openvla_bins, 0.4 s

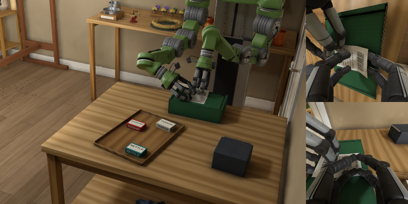R 168 -31 1609, 79 60 -10, -41 40 -82, 0, tips 18 -7 146, 18 6 146, -18 7 145, -18 -7 145. L 214 -58 1668, -20 98 8, 33 -2 95, 33, tips 18 27 146, 18 -22 146, -18 -22 146, -18 27 146. Base. Camera 808, 5 -88 -46

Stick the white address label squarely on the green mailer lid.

128 128 128 128 128 128 0 128 128 128 128 128 128 128 128 128 128 128 128 134 121 140 128 128 128 35 128 125 129 128 123 129 128 123 129 128 127 129 128 128 128
